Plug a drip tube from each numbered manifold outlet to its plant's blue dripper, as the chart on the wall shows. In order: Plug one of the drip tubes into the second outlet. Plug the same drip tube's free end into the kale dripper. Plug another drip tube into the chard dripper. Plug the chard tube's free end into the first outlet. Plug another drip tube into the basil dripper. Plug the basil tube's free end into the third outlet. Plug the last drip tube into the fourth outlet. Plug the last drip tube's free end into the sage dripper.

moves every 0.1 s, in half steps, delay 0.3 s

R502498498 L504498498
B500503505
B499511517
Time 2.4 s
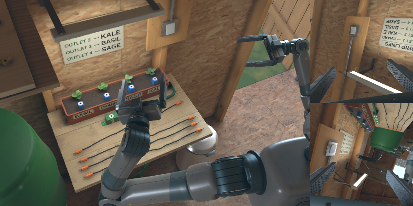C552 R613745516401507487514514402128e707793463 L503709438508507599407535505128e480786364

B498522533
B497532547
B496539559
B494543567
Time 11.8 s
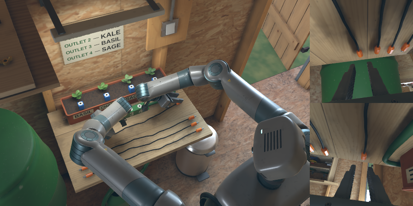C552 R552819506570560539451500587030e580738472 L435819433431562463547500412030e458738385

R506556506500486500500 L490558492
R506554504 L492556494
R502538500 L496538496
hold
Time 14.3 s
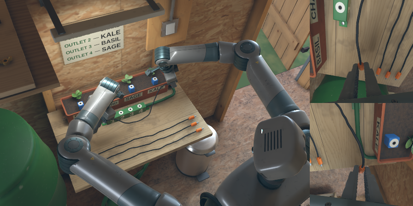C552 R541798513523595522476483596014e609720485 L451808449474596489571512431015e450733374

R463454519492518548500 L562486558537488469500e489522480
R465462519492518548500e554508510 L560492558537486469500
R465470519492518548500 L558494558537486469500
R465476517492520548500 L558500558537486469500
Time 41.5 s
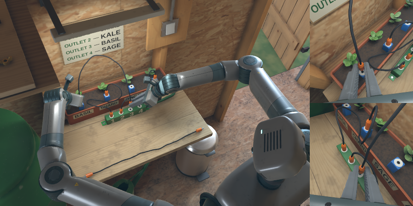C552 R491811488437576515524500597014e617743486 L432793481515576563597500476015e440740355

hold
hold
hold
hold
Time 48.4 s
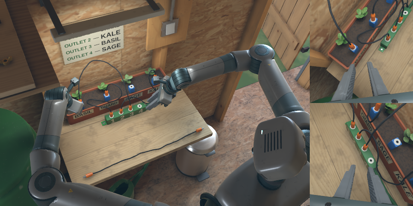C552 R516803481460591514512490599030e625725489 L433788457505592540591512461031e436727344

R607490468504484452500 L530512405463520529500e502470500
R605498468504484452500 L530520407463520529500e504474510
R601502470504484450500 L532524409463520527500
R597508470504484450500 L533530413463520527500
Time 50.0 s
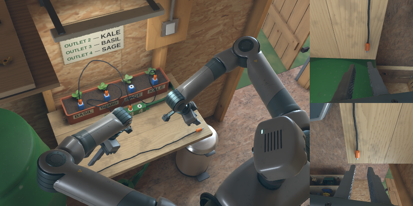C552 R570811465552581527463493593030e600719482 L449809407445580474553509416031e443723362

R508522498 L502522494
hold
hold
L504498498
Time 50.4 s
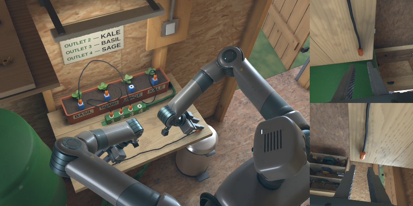C552 R574818465567567533455500589030e590727478 L450818404433566467544501410031e448728372

hold
hold
hold
R502500500 L500500498
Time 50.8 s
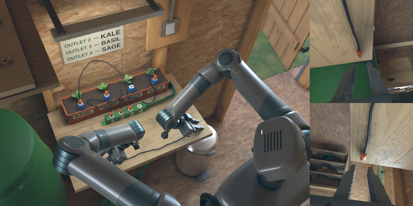C552 R574819465567566534455501589030e589727478 L450819404432566467544500410031e449728372

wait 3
R506520502500496500500 L496522496500498500500
R508542504500494500500e494526496 L490544492500496500500
R510556504e490534494 L490558492
R506554502e488536492 L492556494
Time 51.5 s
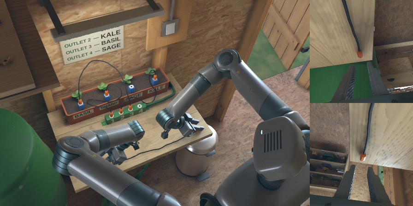C552 R574819465567566534455500589030e589728478 L449819404432566467544500410031e448729372

R504536500e494526496 L498538498
Re498518498
R504506498
R502500498500498502470 L502498498500500500470
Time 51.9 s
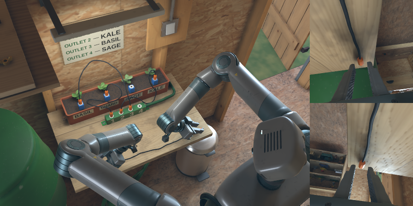C552 R575828466567565536452501588030e588733477 L448828403433566466545500411031e449735373

R502500500
hold
hold
hold
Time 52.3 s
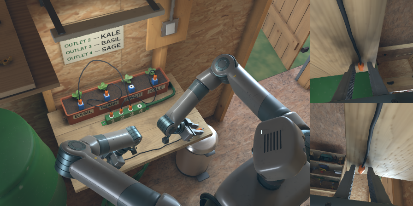C552 R575829465566566536452500588015e588734477 L448829403433566466545500411015e449735373

hold
R484474509499506514500 L513476518510494492500
R467448517497512530500 L523454535521490481500
R447426528496516542500 L536434557531486471500
R437418535494518546500 L545430566535486469500
R425416539494518546500 L551434576535484467500
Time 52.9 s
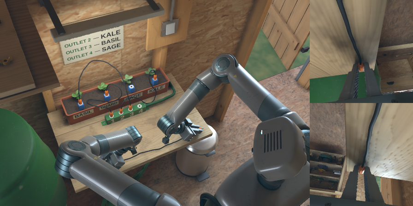C552 R574828466564568535453499588014e591730479 L448828404435568466547501412015e448733372

R418416545494518548500e563436518 L555440584535484467500
R408418550494516548500e553444512 L560448594535484467500
R404420552494516548500e546454510 L564452600535484467500e506482504
R398422554494518548500e538466506 L568458603535484467500e509488516
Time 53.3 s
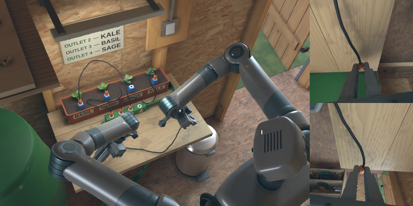C552 R563815472548583527463491593014e602719483 L455818415450583475555508417015e445727367

R396426556496518548500 L570462607535486467500
R392430558496518548500 L572466609535486469500
R390436560496516548500 L574472611537486469500
R390442560494516548500 L574478611537484467500
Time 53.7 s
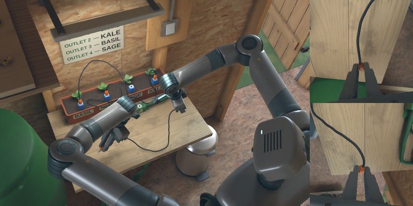C552 R548803480527594520475487596014e609712484 L465810431468594489564512424015e446724368

R390448558494516550500e508508504 L575482613537484467500
R392454558496518550500 L573486613535484467500
R396460556496518550500 L570490611535484467500e517536525
R398470554496518548500 L568494607537484467500e515542521
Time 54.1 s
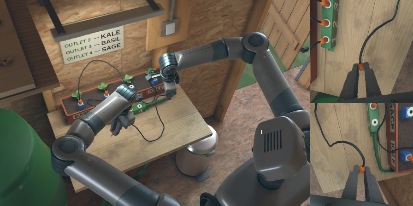C552 R530793490503599515488485598014e612711485 L477806449486599505572514432015e448727371

R404480550496518548500 L566500605537484467500e515546519
R410492546494518548500 L562506600537484467500
R416500541494518550500 L556510594537484469500
R423510539494516550500 L552514588537484469500
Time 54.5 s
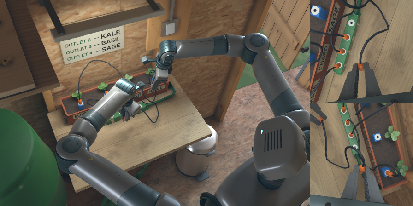C552 R513786499478597513502487599014e612714485 L488805467503597524581512442015e450732375

R433522533496516550500 L547518580537484469500
R443536526496516548500 L541522572537484467500
R455544518496516546500 L532524561535486469500
R472536509495512534500 L520520539525490477500
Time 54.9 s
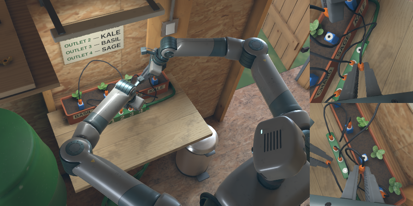C552 R499787506455588513515493599014e615723487 L497807483517589543587507451015e452742376

R486520501e510530502
Re500510500 Le502512498
hold
L502498498
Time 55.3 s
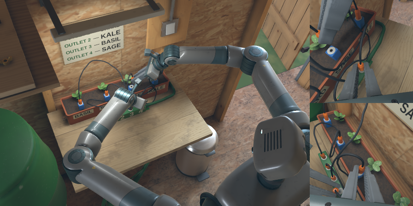C552 R492793510437576515524500597014e619733488 L502811493526577558591500458015e453753374

hold
hold
hold
R500498494
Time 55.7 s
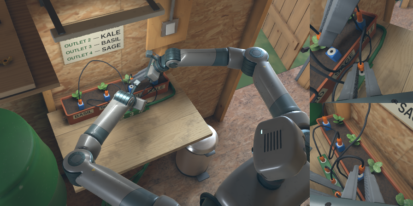C552 R491793510436575516524500597014e619733488 L502811493527576560591500459015e453753374

hold
hold
R502496496
hold
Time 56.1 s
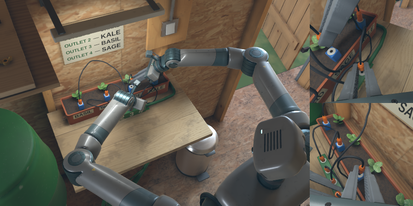C552 R491793510436575516524501597014e619733488 L502811493527576559591500459015e453753374

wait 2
R500510498502500500500 L500510498502500500500
R498524498 L498524498504500498500
R500536498 L496536498502500498500
R500538498 L498538498
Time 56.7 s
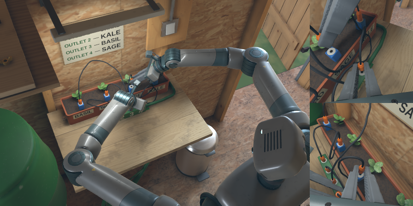C552 R491793510436575516524501597014e619733488 L502811493527576559591500459015e453753374

R502528498500500498500 L500526498
hold
R504508498500500498500 L500510498498498502500
hold
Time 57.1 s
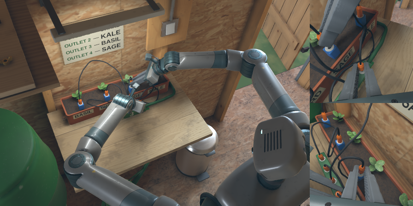C552 R491799510436575516524500597014e618736487 L501816493528575560591499459015e453756373

hold
hold
hold
hold
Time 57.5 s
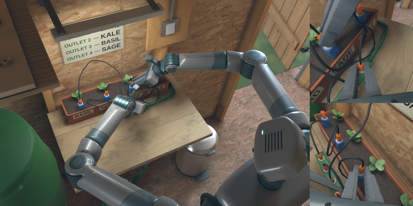C552 R491799510436575517524499597014e618736487 L501816493527575561591500459015e453757373

hold
hold
R504522498 L500518496
R506536496498500494500 L500532494496500502500
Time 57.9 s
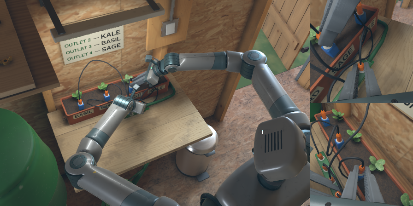C552 R491799510436575516524499597014e618737487 L501817493527575560591500459015e453757373

R506548496498500492500 L500544494494500502500
R506552496498500490500 L500554494490500504500
R510554496 L498554490
R514552495 L498546488
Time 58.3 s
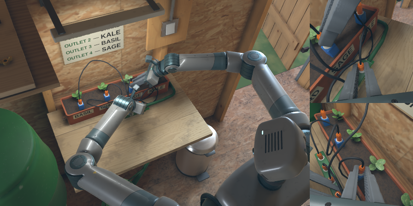C552 R491800510435574517524499597014e618738487 L501818493527575561591500459015e454758373

R512546496
R508540498 L500540492
R504520498496500494500 L500520496492500500500
R502498498498500498500e498490500 L502498498498500498500e498490504
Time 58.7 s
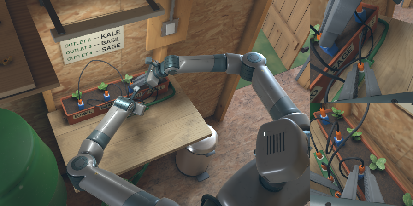C552 R491801510435574517524499597014e618739487 L501819493526574562591501459015e454759373

R502492498 L502494498e496490500
R502492498 L502492498
R502492498500500500500
hold
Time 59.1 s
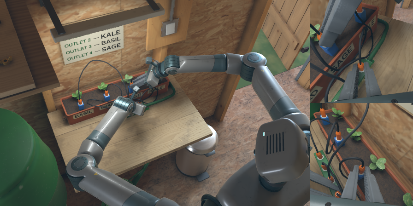C552 R491801510435574517524499597014e618738487 L501819493527574561591500459015e453758373

hold
hold
R502494498500500502516 L502494498502500500516
R506490496 L502492494
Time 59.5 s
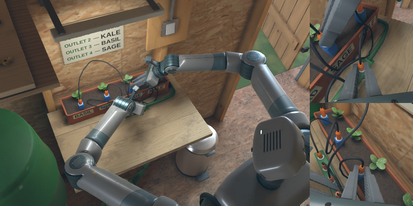C552 R491801510435575516524500597014e618737487 L501819493527575561591500459015e453758373

R529466487 L493474472
R559436474 L484452451
R584410457 L481430431
R608388438e601440514 L485418417
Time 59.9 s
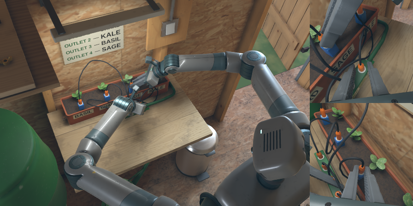C552 R491801510435575516524500597014e619737487 L501818493527574561591500459030e452757372

R607412428 L490418408
R593434426 L489430412498502500500
R583448419 L489440412
R580452409500500498540 L494444408498502500540e465464431
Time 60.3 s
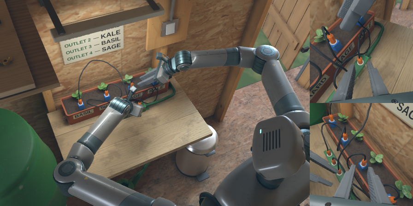C552 R506786502434573517525499597030e635729489 L499805481527574562591501459031e445751362

R580458401500500498540 L506450408498500500540e469468433
R576466399500500498540 L514458411500500500540e476472441
R564478407498498498540 L519472421500500500540e482488449
R549490422498498498528 L518482437500500500540e486490461
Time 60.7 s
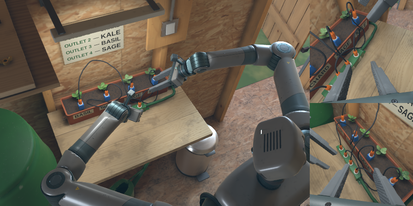C552 R518778489435574517525499597070e647724489 L497796467527574561591500459071e439746350

R530498447 L512492457e493498476
R517500471
hold
R504498494500500500500
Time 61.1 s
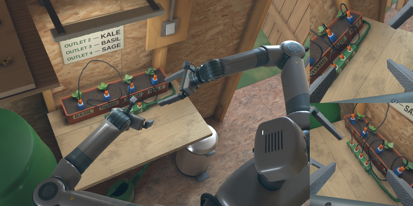C552 R527775476435574517524499597128e653723488 L500793456527574562591501460128e436743342

hold
hold
L502498498
hold
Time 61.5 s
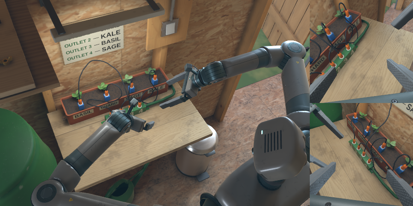C552 R528775475435574517524500597128e653723488 L500793455527574561591500459128e436743342

hold
hold
hold
hold
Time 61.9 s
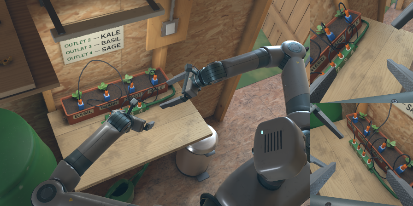C552 R528775475435574517524500597128e653723488 L500793455527574561591500459128e436743342

hold
hold
hold
hold
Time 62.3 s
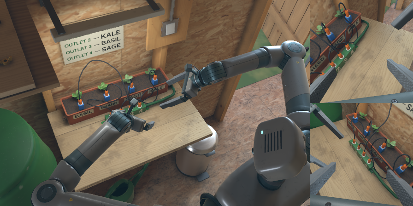C552 R528775475435574517524500597128e653723488 L500793455527574561591500459128e436743342

done
